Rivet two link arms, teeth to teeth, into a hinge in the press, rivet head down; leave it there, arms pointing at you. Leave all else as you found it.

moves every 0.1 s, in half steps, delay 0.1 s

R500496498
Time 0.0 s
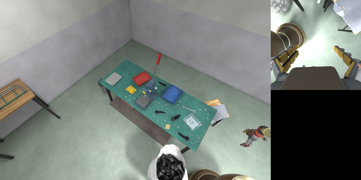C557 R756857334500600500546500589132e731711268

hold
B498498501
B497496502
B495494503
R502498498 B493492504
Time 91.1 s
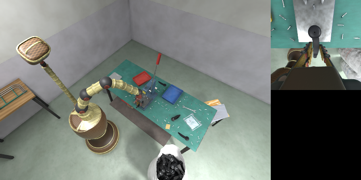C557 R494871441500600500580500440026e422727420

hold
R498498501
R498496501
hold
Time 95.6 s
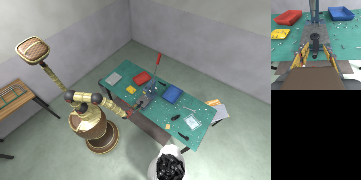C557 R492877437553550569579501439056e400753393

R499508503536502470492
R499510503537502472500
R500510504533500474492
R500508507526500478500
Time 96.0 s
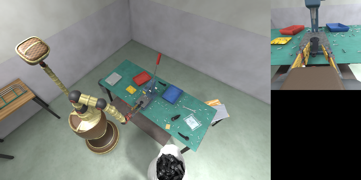C557 R492879437560520577579500438048e407771389

R500504507520500483495
R500500507513500490500
R500498504
hold
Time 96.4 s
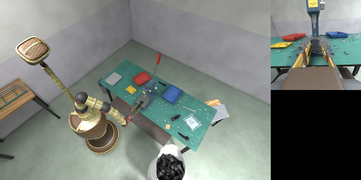C557 R493881438561501579579500439039e411784389

hold
R498496501
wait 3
R497496502499500498460
hold
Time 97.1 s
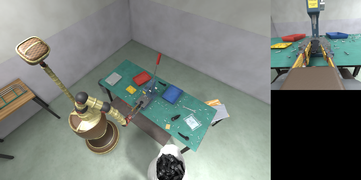C557 R493881438562500579579500438039e411784389

hold
hold
hold
hold
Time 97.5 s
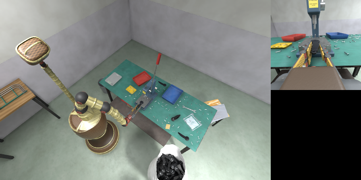C557 R493881438562500579579500438027e411784389

R497498499
hold
hold
hold
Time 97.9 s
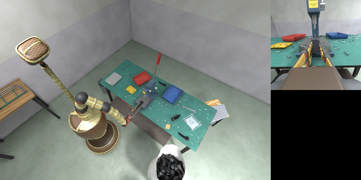C557 R493881438562500579579500438026e411784389

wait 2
R497494499
R496488498
R495478496501500502500
R493472495505500504500
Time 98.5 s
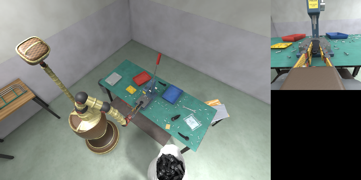C557 R493880438562500579579500438026e411783389

R492470493513500514500
R492470493522502526500
R491472496536502546500
R490476499549504560500
